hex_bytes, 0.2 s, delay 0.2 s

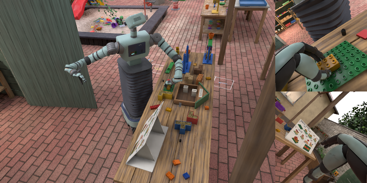R -547 944 1460, 43 79 -44, 55 -61 -56, 81, tips 13 -10 103, 18 89 104, 3 90 105. L 228 1182 1650, 9 95 31, 95 1 -32, 26, tips 13 -20 104, 20 -58 105, 5 -58 104. Base. Camera 1946, -4 59 80, 100 7 0

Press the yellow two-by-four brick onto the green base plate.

8008008008008008000008008008008008008008008008008017FF7B8800800800D9B7EF91485A814771821809772828800800800
